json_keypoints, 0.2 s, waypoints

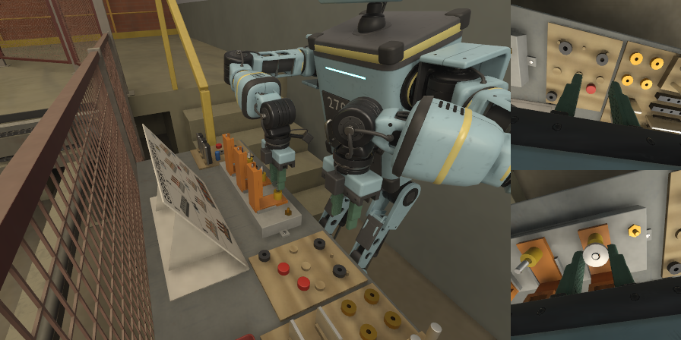R 379 60 101, 0 0 -100, 0 100 0, 33. L 357 316 162, -1 1 -100, 0 100 1, 38. Base. Camera 683 643 546, -32 -79 -52, -92 40 -4
{"right": {"points": [378.8, 59.5, 220.8, 379.1, 33.5, 100.7, 378.8, 86.1, 100.8]}, "left": {"points": [358.6, 314.6, 282.4, 357.2, 344.4, 162.7, 356.9, 286.8, 162.2]}, "base": [0.0, 0.0, 0.000]}

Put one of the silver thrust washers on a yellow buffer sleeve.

{"right": {"points": [378.8, 59.5, 214.7, 379.0, 49.8, 94.7, 378.9, 69.8, 94.8]}, "left": {"points": [358.5, 314.6, 282.4, 357.1, 344.3, 162.7, 356.9, 286.7, 162.2]}, "base": [0.2, -0.2, 0.000]}
